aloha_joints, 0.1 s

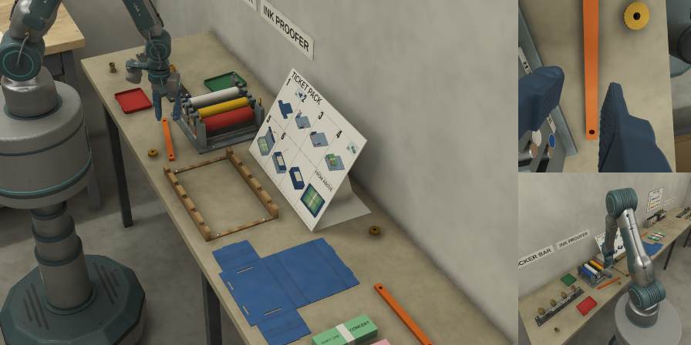R joints 20 28 132 2 23 -82, 387 -127 101, -5 4 -100, -86 51 6, 37. Torso joints 275. Base. Camera -192 -1928 1324, 36 70 -61, 89 -46 -1
[0.353, 0.495, 2.300, 0.041, 0.405, -1.423, 0.41, 0.275, 0.000, 0.000, 0.000]

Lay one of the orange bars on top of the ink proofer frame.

[0.359, 0.571, 2.320, -0.016, 0.320, -1.581, 0.41, 0.275, 0.000, 0.000, 0.000]
